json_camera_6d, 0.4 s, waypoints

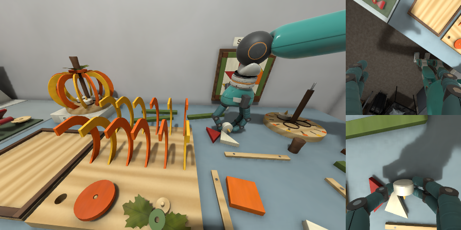R 190 39 404, 0 83 56, 100 -2 4, 32, tips 0 -25 145, 12 24 147, -12 24 146. L -417 -35 -106, 0 88 48, 90 -21 38, 126, tips 0 75 145, 12 -74 147, -12 -74 147. Base. Head -25 29. Camera 234, 0 -88 -48
{"right": {"position": [0.190, 0.039, 0.404], "rotation": [-0.043, -0.564, 0.825, 0.999, -0.023, 0.036], "gripper": 0.032, "thumb": [0.000, -0.025, 0.145], "index": [0.012, 0.024, 0.147], "middle": [-0.012, 0.024, 0.146]}, "left": {"position": [-0.417, -0.035, -0.106], "rotation": [-0.429, -0.436, 0.791, 0.903, -0.207, 0.376], "gripper": 0.126, "thumb": [0.000, 0.075, 0.145], "index": [0.012, -0.074, 0.147], "middle": [-0.012, -0.074, 0.147]}, "base": [0.000, 0.000, 0.000], "head": [-0.441, 0.499]}

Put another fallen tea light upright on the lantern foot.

{"right": {"position": [0.190, 0.035, 0.401], "rotation": [-0.043, -0.564, 0.825, 0.999, -0.023, 0.036], "gripper": 0.017, "thumb": [0.000, -0.014, 0.142], "index": [0.012, 0.016, 0.145], "middle": [-0.012, 0.018, 0.145]}, "left": {"position": [-0.417, -0.035, -0.106], "rotation": [-0.429, -0.436, 0.791, 0.903, -0.207, 0.376], "gripper": 0.126, "thumb": [0.000, 0.075, 0.145], "index": [0.012, -0.074, 0.147], "middle": [-0.012, -0.074, 0.147]}, "base": [0.000, 0.000, 0.000], "head": [-0.441, 0.499]}
